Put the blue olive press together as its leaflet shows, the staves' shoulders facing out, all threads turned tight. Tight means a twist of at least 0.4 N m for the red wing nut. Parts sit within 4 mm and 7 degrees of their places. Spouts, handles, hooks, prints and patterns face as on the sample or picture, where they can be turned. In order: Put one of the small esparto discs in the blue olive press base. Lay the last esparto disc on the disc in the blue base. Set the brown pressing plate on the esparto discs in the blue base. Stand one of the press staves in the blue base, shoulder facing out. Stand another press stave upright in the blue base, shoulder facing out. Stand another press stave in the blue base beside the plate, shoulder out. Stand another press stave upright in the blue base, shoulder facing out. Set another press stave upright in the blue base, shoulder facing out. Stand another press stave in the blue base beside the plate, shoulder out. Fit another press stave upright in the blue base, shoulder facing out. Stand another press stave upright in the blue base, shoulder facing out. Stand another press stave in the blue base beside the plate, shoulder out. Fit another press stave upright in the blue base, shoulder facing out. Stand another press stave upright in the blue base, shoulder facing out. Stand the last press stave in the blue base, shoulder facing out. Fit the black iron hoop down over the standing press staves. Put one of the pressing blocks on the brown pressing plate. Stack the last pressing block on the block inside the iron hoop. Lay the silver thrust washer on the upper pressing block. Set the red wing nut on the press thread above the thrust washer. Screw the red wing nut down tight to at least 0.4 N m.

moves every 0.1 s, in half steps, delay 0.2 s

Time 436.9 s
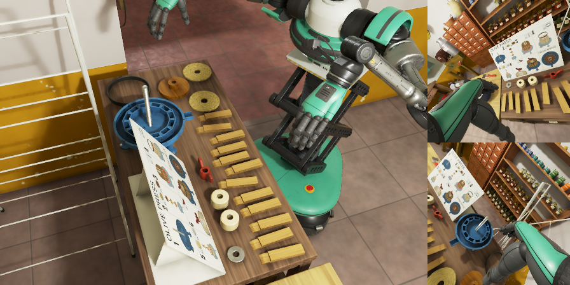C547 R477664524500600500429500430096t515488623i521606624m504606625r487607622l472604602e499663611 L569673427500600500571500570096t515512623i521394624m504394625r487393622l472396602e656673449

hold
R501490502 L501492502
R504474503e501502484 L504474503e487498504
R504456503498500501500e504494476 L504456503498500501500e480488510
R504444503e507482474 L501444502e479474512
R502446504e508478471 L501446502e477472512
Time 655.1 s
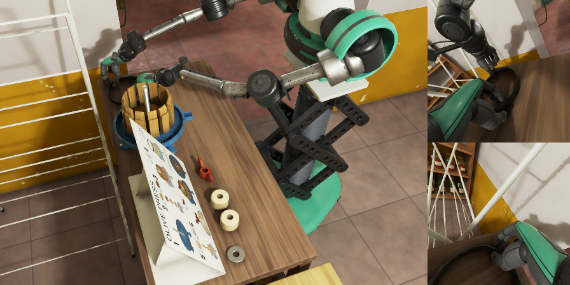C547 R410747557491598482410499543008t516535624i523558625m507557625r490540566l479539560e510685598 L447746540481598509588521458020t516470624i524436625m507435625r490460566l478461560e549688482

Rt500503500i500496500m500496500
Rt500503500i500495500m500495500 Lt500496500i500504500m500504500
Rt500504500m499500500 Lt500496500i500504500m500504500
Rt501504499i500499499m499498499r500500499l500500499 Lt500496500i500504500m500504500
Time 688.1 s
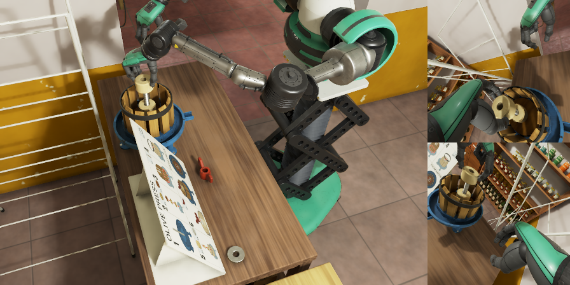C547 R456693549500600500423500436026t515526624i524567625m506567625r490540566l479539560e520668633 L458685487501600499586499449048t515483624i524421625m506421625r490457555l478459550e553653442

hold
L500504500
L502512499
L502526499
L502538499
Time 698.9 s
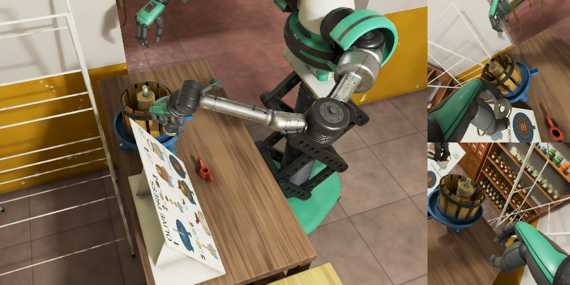C547 R456693549500600500423500436026t515526624i524567625m506567625r490540566l479539560e520668633 L477696456500600502564502423042t515484624i524428625m507427625r490457556l478458551e570661425

L448448584501506502500e435464557
L448450584500508500500e436468570
L451462578498508501500e442472571
L458476568499506503500
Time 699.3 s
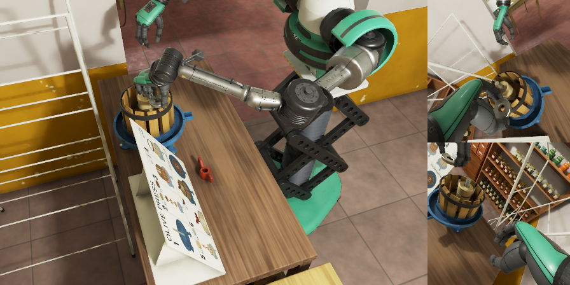C547 R456693549500600500423500436026t515526624i524567625m506567625r490540566l479539560e520668633 L466685474499600502560502420042t516484624i523427625m506427625r490457556l478458551e557654437

L469500546501504502500
L482514527
L492522511500502500500
L499516503
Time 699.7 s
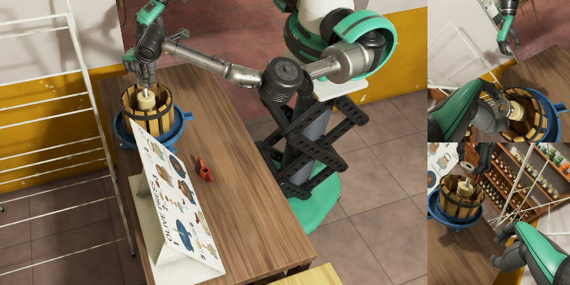C547 R456693549500600500423500436026t515526624i524567625m506567625r490540566l479539560e520668633 L458682486499600502557502418042t516484624i523427625m506427625r490457556l478458551e550652448

L501508502
hold
Lt500485498i500508499
hold
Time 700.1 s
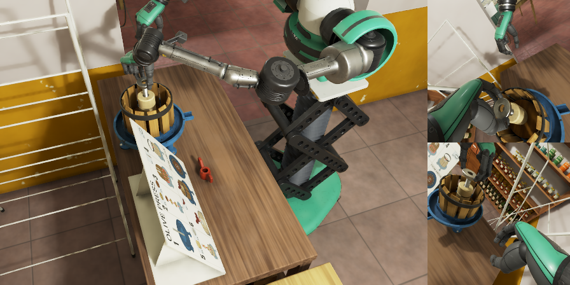C547 R456693549500600500424500436026t515526624i524567625m506567625r490540566l479539560e520668633 L458685487499600502556502417042t516484624i523427625m506427625r490457556l478458551e549653449

hold
L502500499
L502500499502500499500
L500502500504500498500
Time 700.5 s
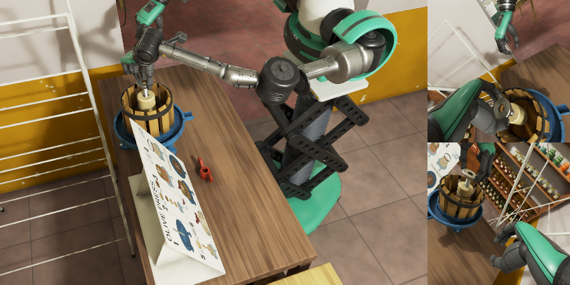C547 R456693549500600500423500436026t515526624i524567625m506567625r490540566l479539560e520668633 L458685487499600502556502417042t515484624i524428626m507427625r490457556l478458551e549653448

L500506500503500496500
L500510500503500496500
L499510498504500498500
L500510500
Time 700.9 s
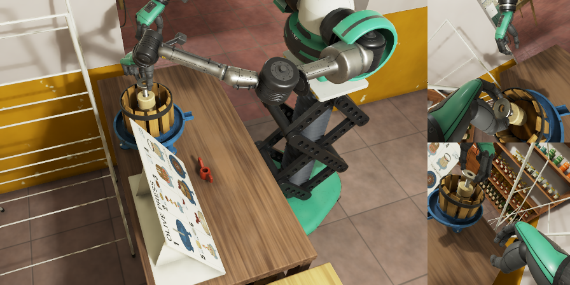C547 R456693549500600500423500436026t515526624i524567625m506567625r490540566l479539560e520668633 L458687487501600504556502417042t515484624i524428626m507427625r490457556l478458551e549654449

L500510500
L500508500
hold
hold
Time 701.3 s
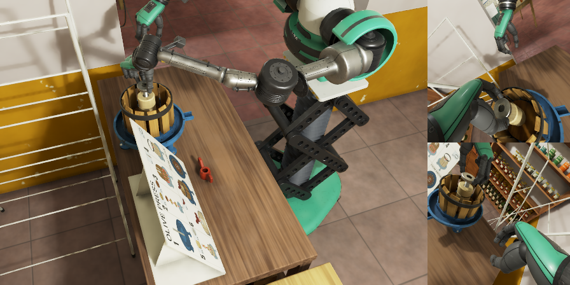C547 R456693549500600500423500436026t515526624i524567625m506567625r490540566l479539560e520668633 L457689487501600505556504417042t515484624i524428626m507427625r490457556l478458551e549655449

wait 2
L502504499
L500510500497500499500
L500516500
L501520502496500500500
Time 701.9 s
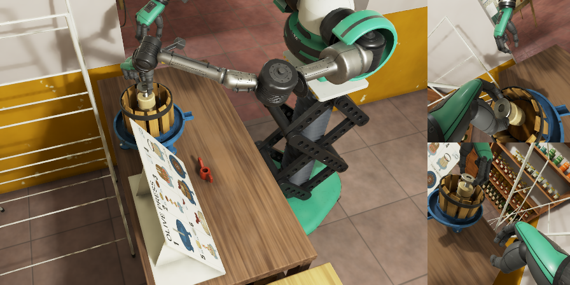C547 R456693549500600500423500436026t515526624i524567625m506567625r490540566l479539560e520668633 L457690487501600505556503417042t515484624i524428626m507427625r490457556l478458551e549656449

L501522502
L500518500497500499500
L500512500
hold
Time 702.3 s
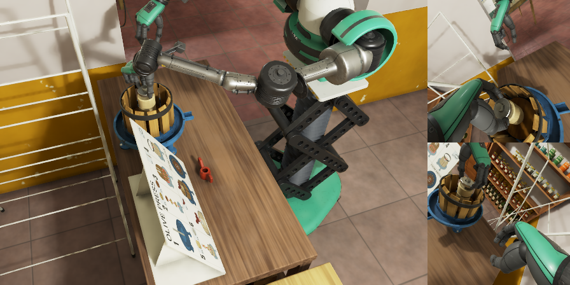C547 R456693549500600500423500436026t515526624i524567625m506567625r490540566l479539560e520668633 L457695487502600503556501417042t515484624i524428626m507427625r490457556l478458551e549658450

L502502499
hold
hold
hold
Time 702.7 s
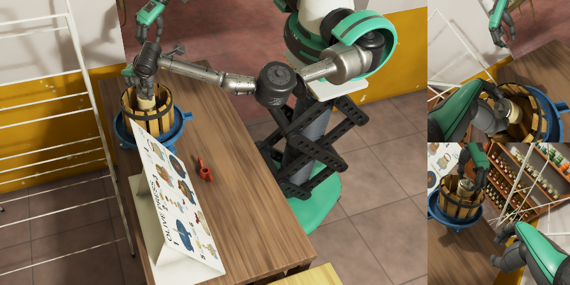C547 R456693549500600500423500436026t515526624i524567625m506567625r490540566l479539560e520668633 L457696487502600502556500417042t515484624i524428626m507427626r490457556l478458551e549658450

Lt501492499i499504499m500504499
L500500500t499500500i500501500m500501500
Lt500501500i500499500m500499500
Lt500501500i500498500m500498500
Lt500502500i500498500m500498500
L502498499t500502500i500497500m500497500
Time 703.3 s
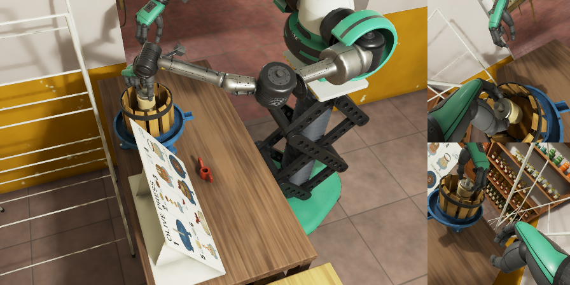C547 R456693549500600500423500436026t515526624i524567625m506567625r490540566l479539560e520668633 L457696487502600502556500417045t515486624i524426626m507425626r490457556l478458551e549658450

L503488501t500507500i500490500m500491500r500502504l501502502
L502476499t500506500m500491500r500501503l500501503
L504456498500496500500t500503500r500502507l501502506
L510444493500490500500l500501504
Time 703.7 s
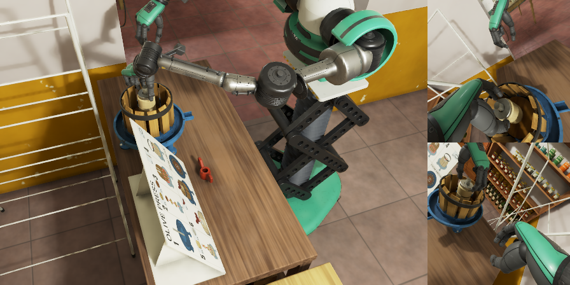C547 R456693549500600500423500436026t515526624i524567625m506567625r490540566l479539560e520668633 L457694487502600502556501417059t515491624i524417626m507418626r490458558l478459553e549657450

L522452480498480501500r500500504e529480454
L538476468498468501500t500496500i500502500m500503500r500501504l500501503e547488428
L556506455500458500500t500494500i500504500m500505500
L566528445500450500500m500505500l501500502
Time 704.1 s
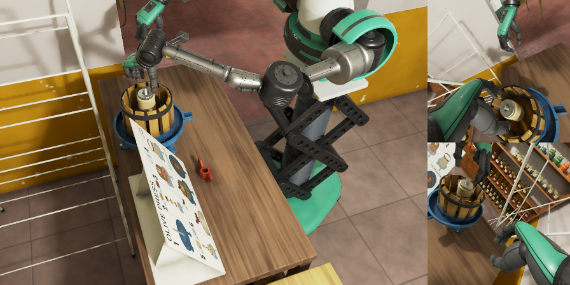C547 R456693549500600500423500436026t515526624i524567625m506567625r490540566l479539560e520668633 L461685484501600501567500426060t515491624i524416626m507416626r490459564l478461557e554653441

L570538443500448500500t500499500i500501500m500501500
L572540447500448500500t500494500i499503500m500503499r500499499l501500499
L572542447499448498500t500499500i500501500m500502500r500499500l500500501
L571540445499448498500t500494499i500504499m500504499r500500499l500500499
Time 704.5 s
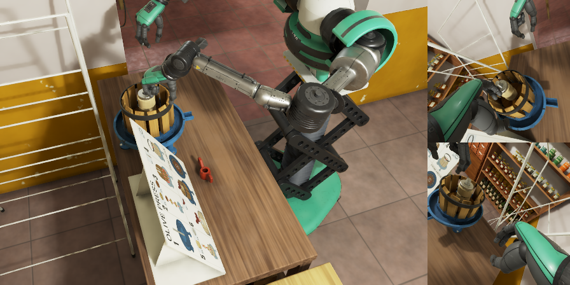C547 R456693549500600500424500436026t515526624i524567625m506567625r490540566l479539560e520668633 L476692472500600501589500455052t515486624i524419626m507420626r490460566l479461559e572656423

L571540445499448498500t500501500i500501500m500499500r500500501l500500501e579498461
L571540445500448500500t500502500m500499500
L570540443500446500500
L568544444499448498500
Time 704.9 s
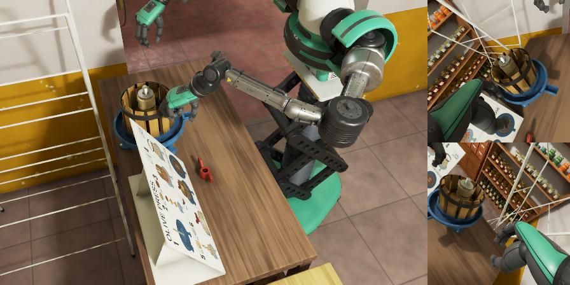C547 R456693549500600500423500436026t515526624i524567625m506567625r490540566l479539560e520668633 L490701460500600501600500491047t515484624i524421626m507422625r490460566l479461560e589657415

L561550452499452498500r500500499
L550562462499456498500
L532580475499464498500
L515596486499474498500
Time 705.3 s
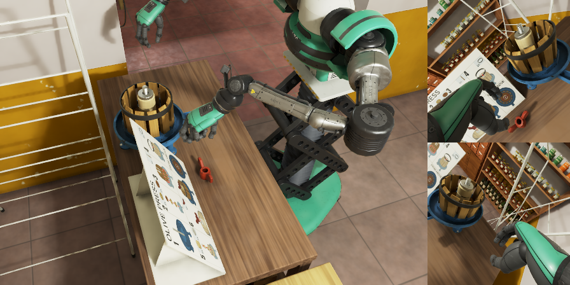C547 R456693549500600500423500436026t515526624i524567625m506567625r490540566l479539560e520668633 L503712450500600501596500526049t515485624i524421626m507421625r490460566l479461560e601659412

L504600496499480498500e485526505
L500592500500484500500
L500568500500488500500
L503544501500492500500
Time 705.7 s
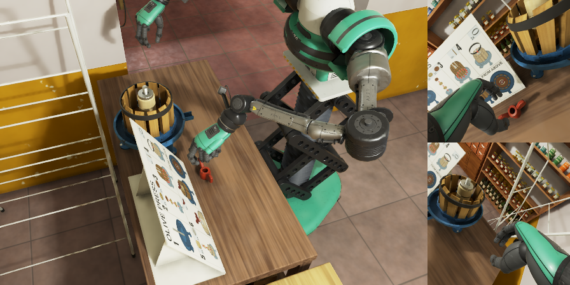C547 R456693549500600500423500436026t515526624i524567625m506567625r490540566l479539560e520668633 L505731448500600500591499542049t515485624i524421626m507421625r490460566l479461560e599665413

L500518500
L500506500
L500500500
hold
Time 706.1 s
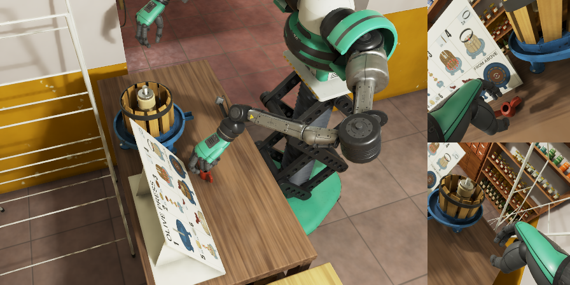C547 R456693549500600500424500436026t515526624i524567625m506567625r490540566l479539560e520668633 L505737448500600501589499545049t515485624i524421626m507421625r490460566l479461560e598668414

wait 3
L500504500
L500510500
L498520501500502500500
L498528501
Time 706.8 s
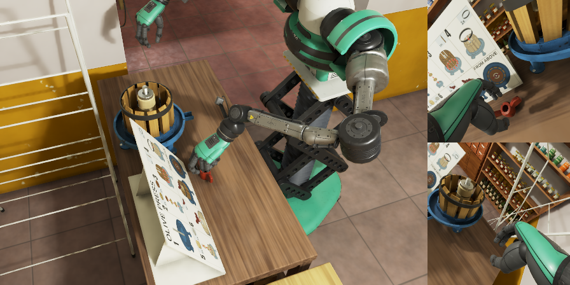C547 R456693549500600500423500436026t515526624i524567625m506567625r490540566l479539560e520668633 L505738448500600500589499545049t515485624i524421626m507421625r490460566l479461560e598668414

L498530501
L500528500
L501520502
L500512500
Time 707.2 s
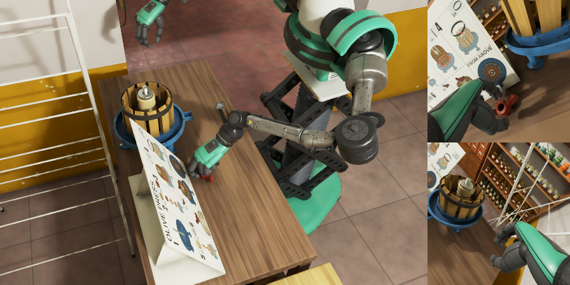C547 R456693549500600500423500436026t515526624i524567625m506567625r490540566l479539560e520668633 L505744448500600501590499544049t515485624i524421626m507421625r490460566l479461560e597670415

L500504500
hold
Lt500497500i500503500m500503500
Lt500491500i500509500m500508500
Lt500488500i500513500m500512500
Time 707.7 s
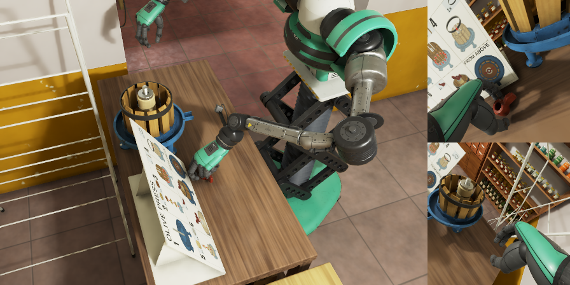C547 R456693549500600500423500436026t515526624i524567625m506567625r490540566l479539560e520668633 L505746448500600501590499544049t515485624i524421626m507421625r490460566l479461560e596671415

Lt500489500i500506500m500511500
Lt500501500i500506500m500505500
Lt500497499i500504499m500502499
Lt501490497i499507498m499504497r500500498l500500498
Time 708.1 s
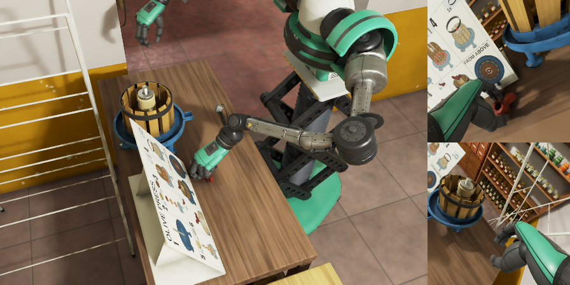C547 R456693549500600500423500436026t515526624i524567625m506567625r490540566l479539560e520668633 L505746448500600500590500544032t515477625i524431626m507431626r490460566l479461560e596671415

Lt502481495i499508497m499506497r500500497l501500497
Lt501484496i499507498r500500497
Lt501488498i499506499m500504499r500500497l501499497
Lt501489498r500500497
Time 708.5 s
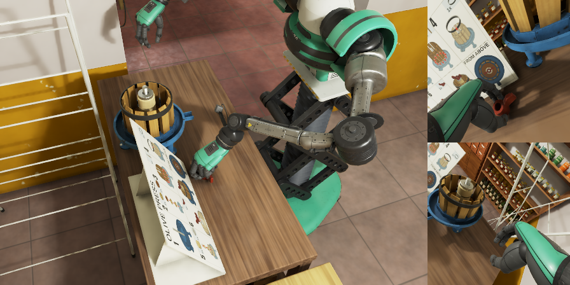C547 R456693549500600500423500436026t515526624i524567625m506567625r490540566l479539560e520668633 L505746448500600501590499544030t515477624i524433625m506432625r490460564l479461558e596671415

Lm500505499l501500498
Lr500500497l500500498
hold
L500492500r500499497l500500498
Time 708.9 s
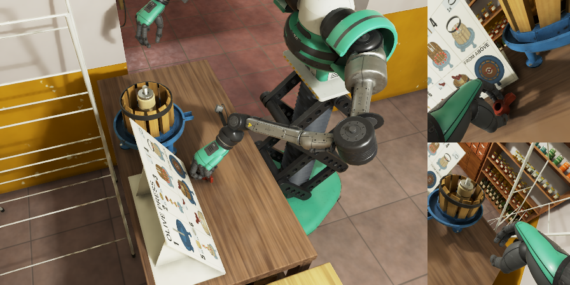C547 R456693549500600500423500436026t515526624i524567625m506567625r490540566l479539560e520668633 L505746448500600501590500544030t515477624i524432626m506432625r490460560l479460554e596671415

L500480500
L500456500498502501500t501488497i499507498m500505498r500499498l500499498
L500432500t501486497i499508498m500506498
L501408502500504500500t501484496m500507497r500499499e513462489
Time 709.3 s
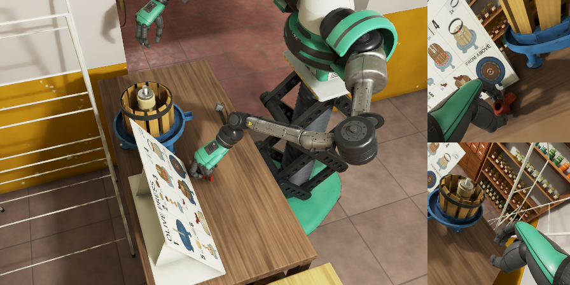C547 R456693549500600500423500436026t515526624i524567625m506567625r490540566l479539560e520668633 L505742448500600500590500544030t515477624i524432626m506431625r490459557l479460552e597670414

L499394503502506499500t501483496i499509497l500499499e511458490
L492390506500508500500r499499499e504462494
L485398514500510500500r499499499e492468497
Re501496502 L468410529500514500500
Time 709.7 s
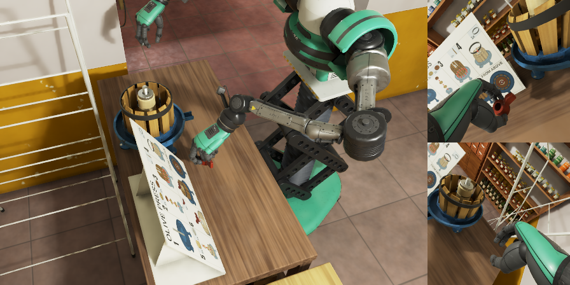C547 R456693549500600500423500436026t515526624i524567625m506567625r490540566l479539560e520668633 L504722448500600500592500540029t515477624i524433625m506432625r490458556l478459551e599662412

L450422543500516500500
L435430553500518500500
L427438561500520500500
L426438563500520500500
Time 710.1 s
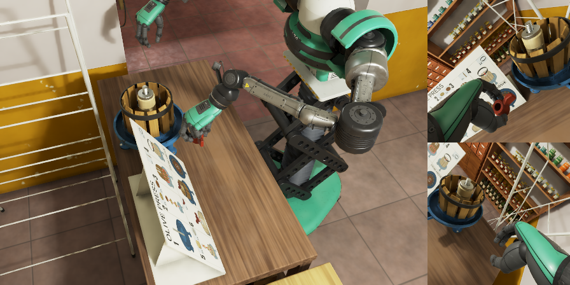C547 R456693549500600500423500436026t515526624i524567625m506567625r490540566l479539560e520668633 L495706456500600500595500530029t515477624i524433625m506432625r490458556l478458551e589658415

L426438563500520500500
L426438561500520500500
L428440562500520500500
L428438562501520502500
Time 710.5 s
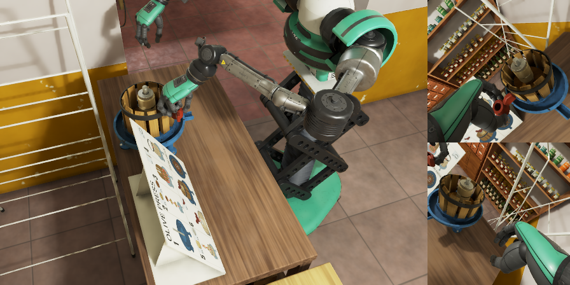C547 R456693549500600500423500436026t515526624i524567625m506567625r490540566l479539560e520668633 L479693469501600500599499515029t515477624i524433625m506432625r490458556l478458551e573654423

L427440561501520502500e437470558
L432450556499518503500
L442466549499516503500
L458492537501512502500
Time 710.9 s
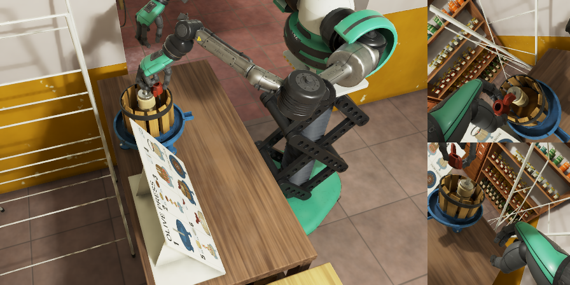C547 R456693549500600500423500436026t515526624i524567625m506567625r490540566l479539560e520668633 L464682482501600500600499501029t515477624i524433625m506432625r490458556l478458551e559649436

L475512521501508502500
L490520507
L498516501
hold
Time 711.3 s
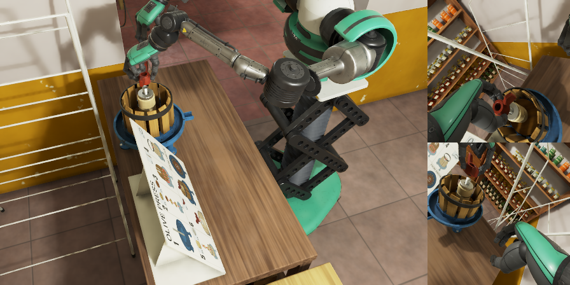C547 R456693549500600500424500436026t515526624i524567625m506567625r490540566l479539560e520668633 L458683488501600500600499495029t515477624i524433625m506432625r490458556l478458551e554650442

hold
hold
hold
hold
L500500500
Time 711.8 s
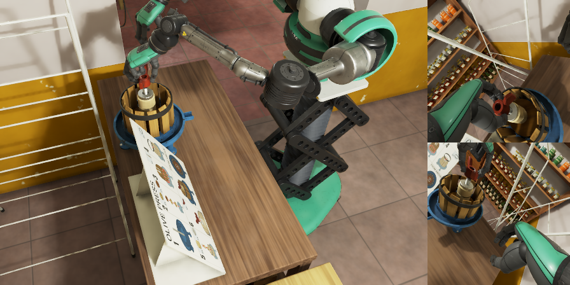C547 R456693549500600500423500436026t515526624i524567625m506567625r490540566l479539560e520668633 L458684487500600500600500495029t515477624i524433625m506432625r490458556l478458551e554650441

hold
L500504500499502498500
L500506500496502497500
L500508500
L501508502
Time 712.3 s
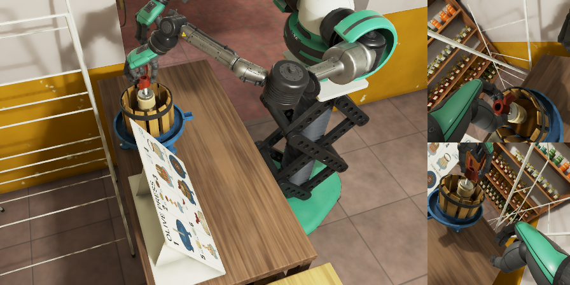C547 R456693549500600500423500436026t515526624i524567625m506567625r490540566l479539560e520668633 L457685487501600499600499494029t515477624i524433625m506432625r490458556l478458551e553651442

L501508502
L502508499
L502506499
L500506500
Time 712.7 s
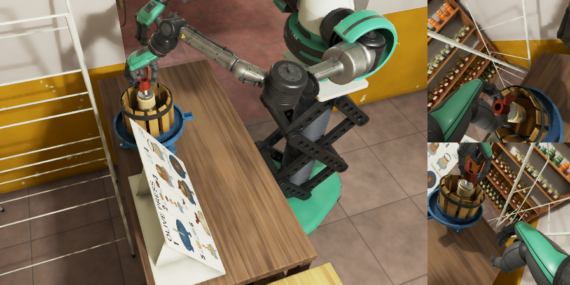C547 R456693549500600500423500436026t515526624i524567625m506567625r490540566l479539560e520668633 L457688487501600498600498494029t515477624i524433625m506432625r490458556l478458551e553652442

L500504500
L500504500499500498500
hold
hold
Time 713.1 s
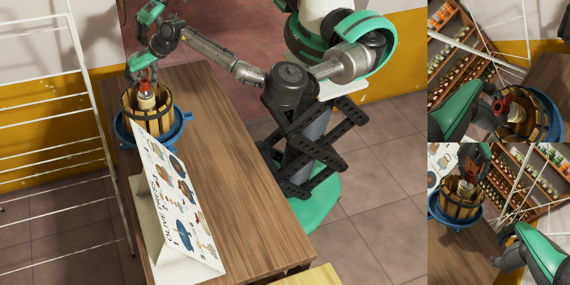C547 R456693549500600500423500436026t515526624i524567625m506567625r490540566l479539560e520668633 L457688487501600498600498494029t515477624i524433625m506432625r490458556l478458551e553652442

L502504499
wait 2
L502504499500506500500
L502504499500516500500
L502504499500532500500
